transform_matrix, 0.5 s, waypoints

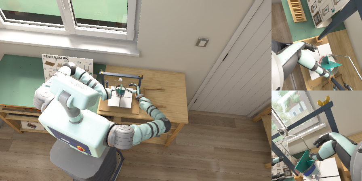R 504 -60 227, -1 97 -26, 99 4 10, 30, tips 13 18 104, 20 60 105, 5 61 105. L 424 36 223, 81 -32 -50, 20 -64 74, 81, tips 13 10 103, 20 -90 104, 6 -90 105. Base. Camera -264 -364 1486, 51 16 -84, 41 -91 7
right matrix: -0.105 0.994 -0.011 0.504 0.254 0.037 0.966 -0.060 0.961 0.099 -0.257 0.227; gripper: 0.030; thumb: 0.013 0.018 0.104; index: 0.020 0.060 0.105; middle: 0.005 0.061 0.105
left matrix: 0.557 0.199 0.806 0.424 0.694 -0.645 -0.321 0.036 0.456 0.738 -0.497 0.223; gripper: 0.081; thumb: 0.013 0.010 0.103; index: 0.020 -0.090 0.104; middle: 0.006 -0.090 0.105
base: 0.000 0.000 0.000

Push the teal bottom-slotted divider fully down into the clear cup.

right gripper: 0.029; middle: 0.005 0.060 0.105
left matrix: 0.592 -0.295 0.750 0.437 0.239 -0.824 -0.513 0.043 0.770 0.483 -0.417 0.202; middle: 0.006 -0.089 0.105
